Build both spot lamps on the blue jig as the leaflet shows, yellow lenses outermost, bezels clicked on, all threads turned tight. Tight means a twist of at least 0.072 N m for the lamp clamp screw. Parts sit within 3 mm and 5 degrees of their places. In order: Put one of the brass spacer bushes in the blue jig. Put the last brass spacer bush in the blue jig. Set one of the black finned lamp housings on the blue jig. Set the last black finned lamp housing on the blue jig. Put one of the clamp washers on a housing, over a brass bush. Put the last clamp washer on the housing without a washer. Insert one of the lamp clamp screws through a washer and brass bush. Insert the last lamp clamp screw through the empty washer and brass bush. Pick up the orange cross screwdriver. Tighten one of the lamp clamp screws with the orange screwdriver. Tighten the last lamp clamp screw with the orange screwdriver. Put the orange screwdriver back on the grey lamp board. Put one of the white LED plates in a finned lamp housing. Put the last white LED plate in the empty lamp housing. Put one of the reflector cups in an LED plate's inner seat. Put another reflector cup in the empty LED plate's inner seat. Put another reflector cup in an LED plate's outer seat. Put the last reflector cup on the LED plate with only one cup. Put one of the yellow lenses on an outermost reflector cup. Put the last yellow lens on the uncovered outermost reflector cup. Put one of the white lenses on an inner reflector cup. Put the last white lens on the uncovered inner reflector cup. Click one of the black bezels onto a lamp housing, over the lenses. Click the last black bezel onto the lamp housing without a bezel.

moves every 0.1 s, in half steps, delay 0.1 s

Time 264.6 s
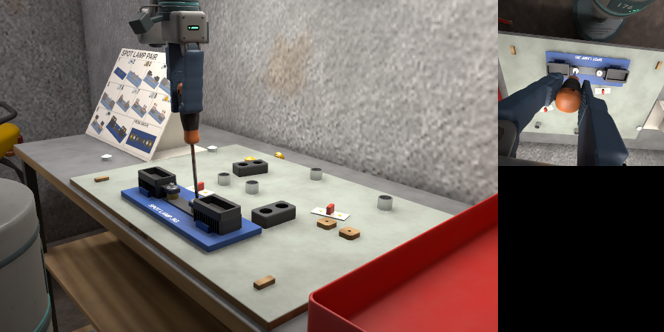C518 R472540444499600499457500590031e395426420

R502502508500546498500
R502502508502546498500
R503502505502546498500
R505502505502546498500
R506502507500546500500
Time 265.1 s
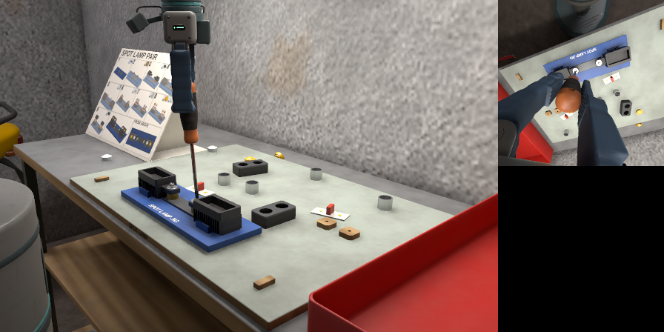C518 R473540446499600499503501600031e396427421

R505502505500546498500
R505502503502548498500
R507502503502548498500
R507502503502546498500
R507502503500546498500
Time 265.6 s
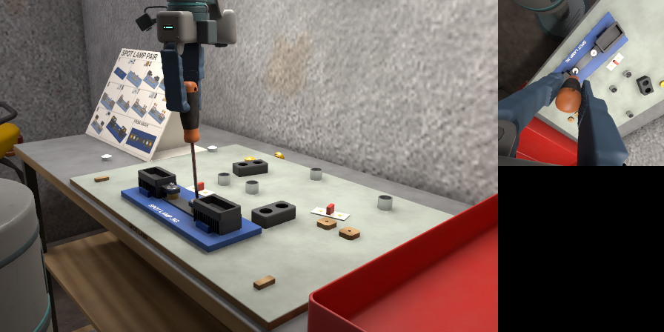C518 R476540447499600499545501589031e398427422

R506502501502546498500
R508502500502546498500
R508502500502546498500
R508502500500546500500
R508500498500546498500
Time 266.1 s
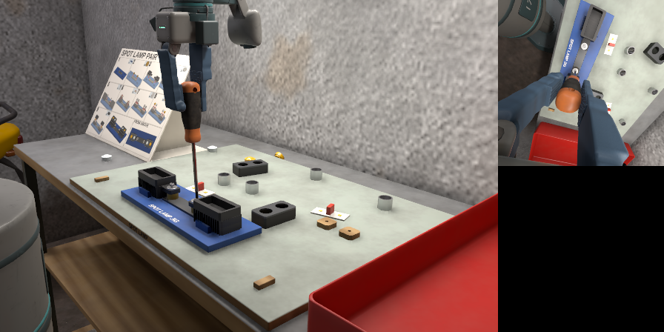C518 R478540448499600499576501565031e400428422

R507500496502546498500
R505500495502548498500
R507500496500548498500
R505500497500548498500
R505500495500548498500
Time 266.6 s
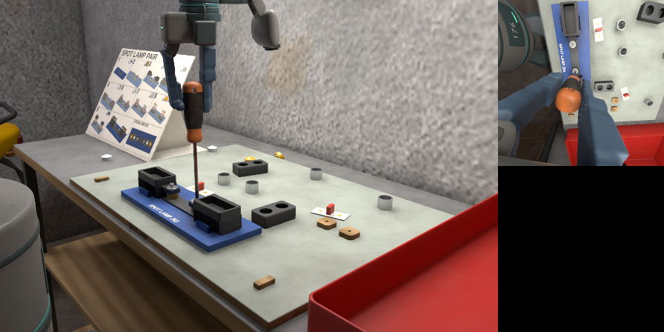C518 R480540447499600499596501528031e402428423

R505500495500546498500
R505500493500546498500
R505500493500548498500
R504500491500548498500
R504500491500548500500
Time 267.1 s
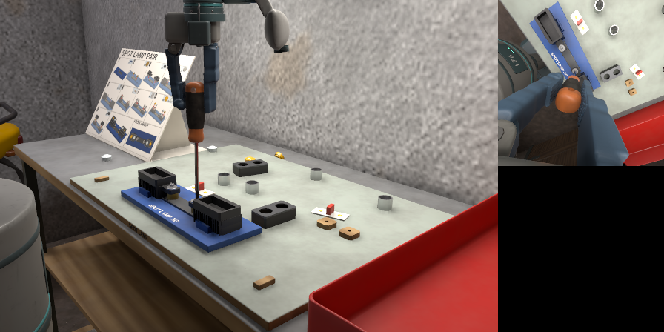C518 R482540445499600499599501485031e403428423

R502500491500548498500
R500500492500548498500
R500500492500548498500
R500500492500548500500
R500500492500546500500
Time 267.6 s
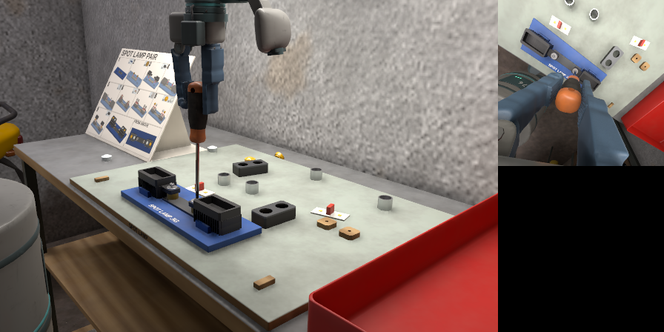C518 R483540443499600500583501445031e403428422

R499500494500530498500
hold
hold
R498490500
R496480501500498500500
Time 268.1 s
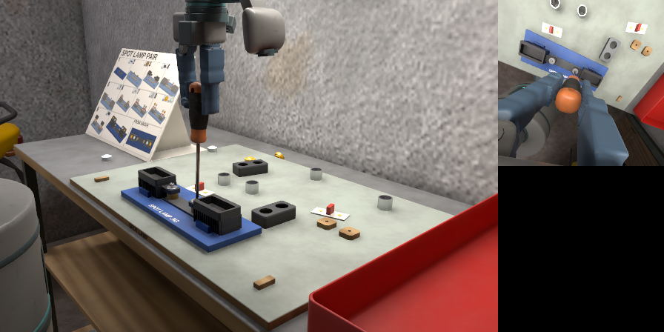C518 R483540442499600499573500432031e404428422

R495474503500482500500
R491474504500462500500
R489484507500444500500
R489488507500432500500
R489492507500428500500
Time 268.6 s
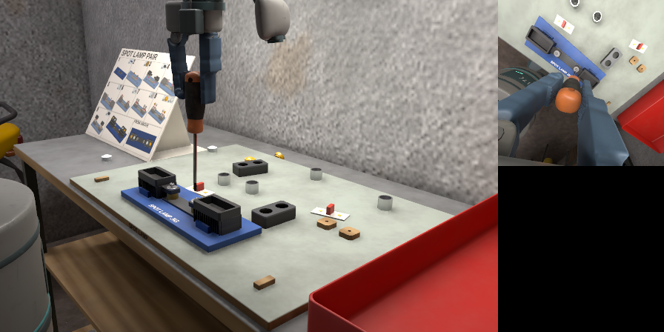C518 R482536443499600499591500460031e401428421

R489492507502426500500
R491492506502426500500
R491492504500426500500
R489494505500426500500
R489494505500426500500
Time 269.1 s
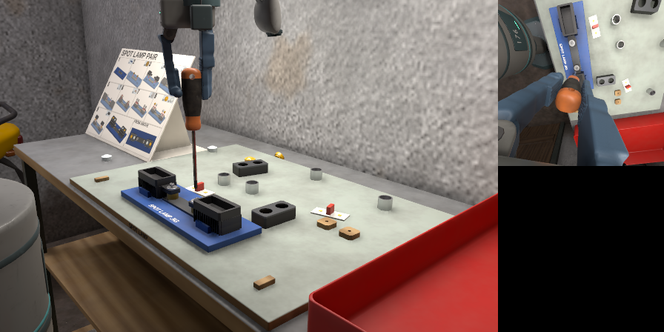C518 R479534445500600499593501536031e398427421

R491494504500426500500
R491494506500426500500
R491494506500426500500
R491494504500426500500
R491496504500426502500
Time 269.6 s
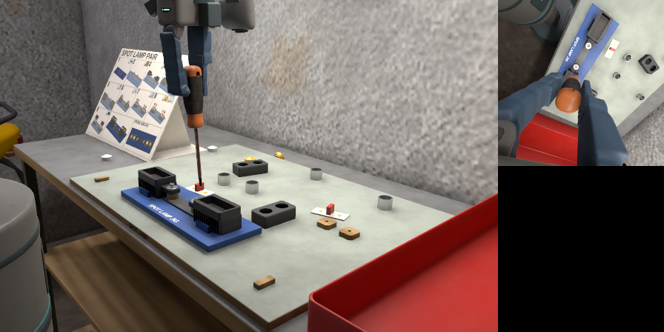C518 R478533447500600499548501588031e396427421

R491496504500428502500
R491496506500428500500
R491496504500426500500
R491494504500426500500
R493494504500426500500
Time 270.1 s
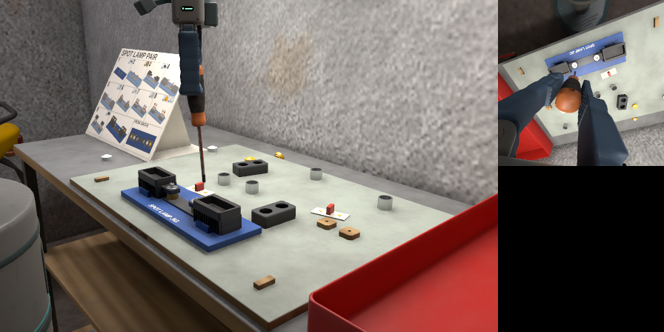C518 R476533448499600499486500599031e395427421

R491496504500426500500
R491496506500426500500
R491496506500426500500
R491496504500426500500
R491496504500426500500
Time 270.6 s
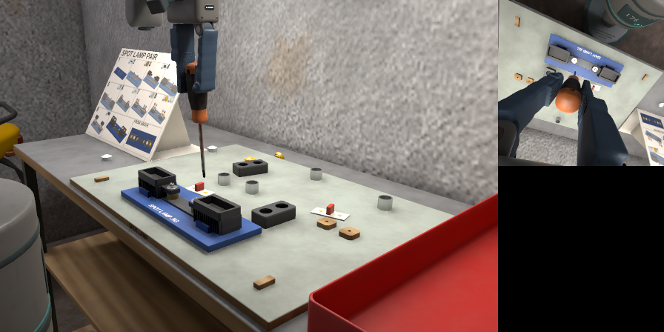C518 R474533449499600500425500566031e394426421

R493496504500426500500
R493498504500426500500
R491498504500426500500
R491498504500426500500
R491498504500426500500
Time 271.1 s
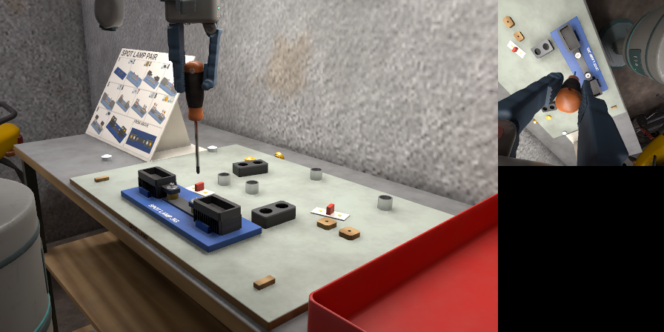C518 R473533451499600500400499501031e393426421

R491498506500426500500
R491498506500426498500
R491498504500426498500
R491498504500426500500
R491498506500426500500
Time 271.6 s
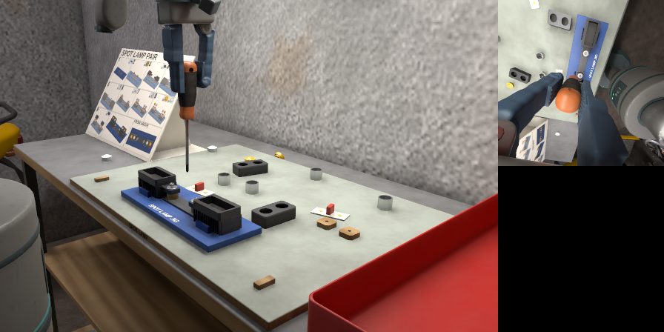C518 R471533452499600499424499435031e392426421

R491500506500426500500
R491500506500428498500
R491502506502432498500
R489506507500446500500
R491510504500462500500
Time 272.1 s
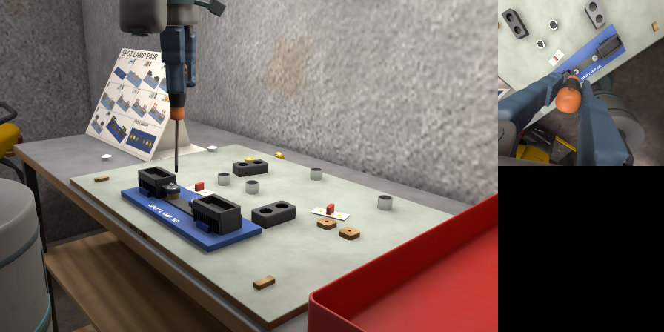C518 R468534454500600499484499401031e391426421

R494512501500480500500
R496510499
hold
R498500500500500500500
hold
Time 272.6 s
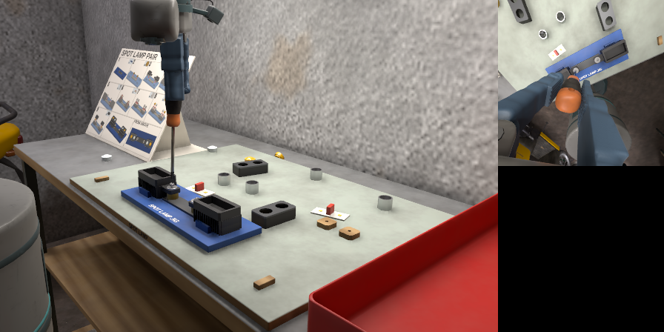C518 R468537454499600499493499400031e392426421

hold
hold
R498502498
R498506498
R498508498
R496510499500506500500
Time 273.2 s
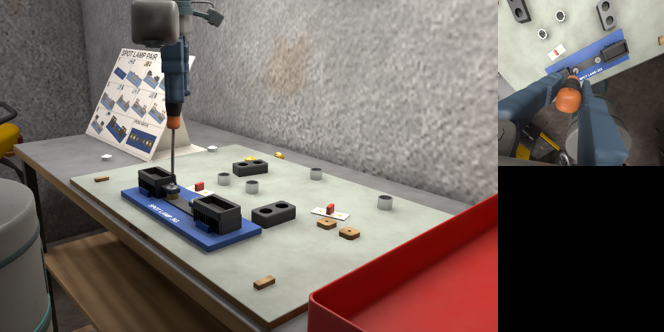C518 R468538454499600499493499400031e392426421

R489506496500546500500
R482502492502590500500
R478500493502610500500
R479500497502614500500
R478500503500614500500
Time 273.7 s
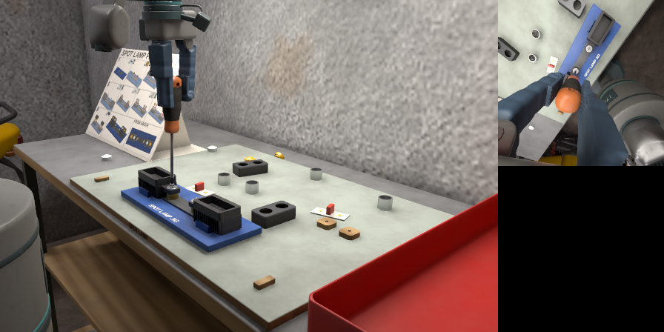C518 R464539453500600499425499434031e389426420

R479500507502614500500
R480500511502614500500
R483500514502614500500
R487500517502614500500
R492500520504614499500
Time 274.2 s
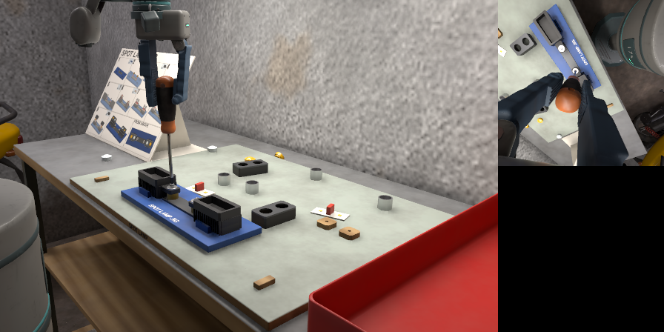C518 R459539456499600498403500525031e387426420

R497500521504614499500
R500500520503614497500
R504500520502612498500
R508500519502612498500
R514500515502614498500
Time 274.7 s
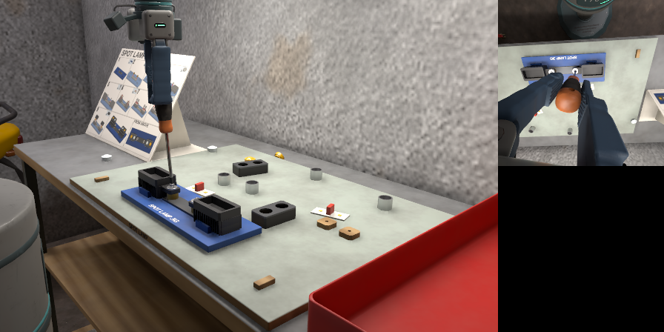C518 R460539462499600499487501599031e390426422

R515498513502614498500
R518498508502614498500
R520498506501614496500
R520498500500614498500
R520498496500612498500
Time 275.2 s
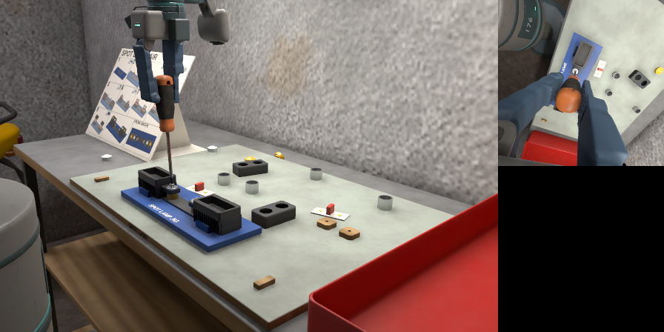C518 R465540464499600499582502557031e394427424

R518498490500612498500
R515498486500614498500
R513498483500614498500
R509498484500606498500
R504498489500566498500
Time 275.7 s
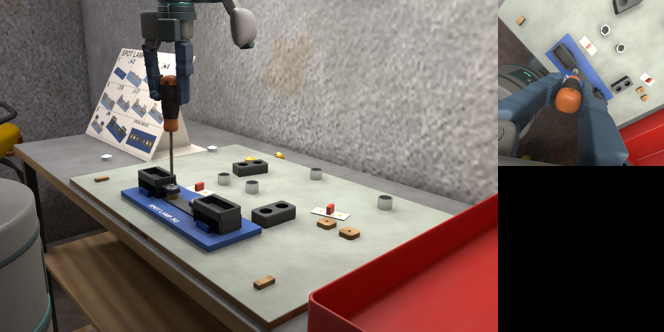C518 R469540460499600500590501456031e396427424

hold
hold
hold
R498494500500498500500
R497488503500488500500
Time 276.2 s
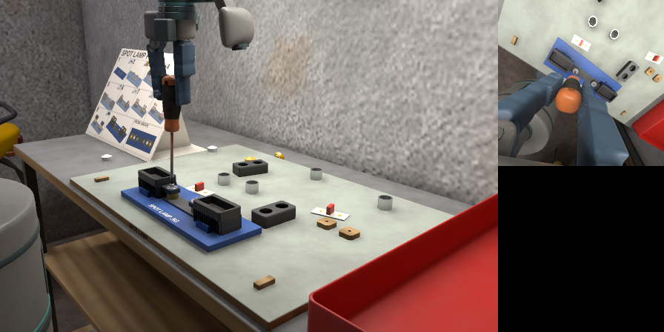C518 R469539460499600499586500448031e396427424

R494488508500452498500
R489492513500414498500
R485496514500396500500
R482496512500392502500
R479496509502390502500
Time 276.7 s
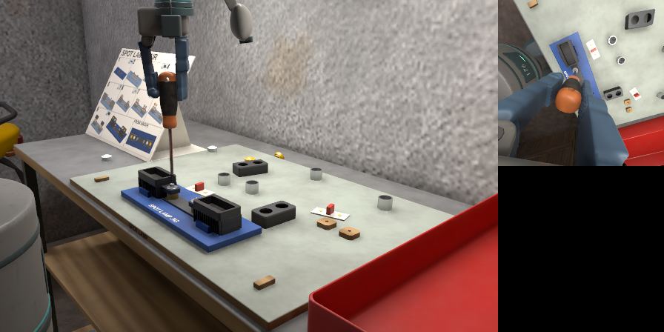C518 R467538463500600499598501522031e394427424

R479498505502388500500
R478498501502388500500
R477496497500388500500
R477498491500388500500
R481498488500388500500
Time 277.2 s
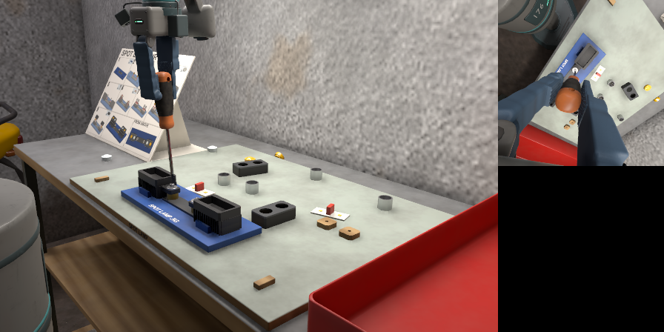C518 R462538464500600500538500593031e391426422

R484498483498388502500
R487498480498388500500
R491496479500388500500
R495496479500388500500
R501498477498388500500
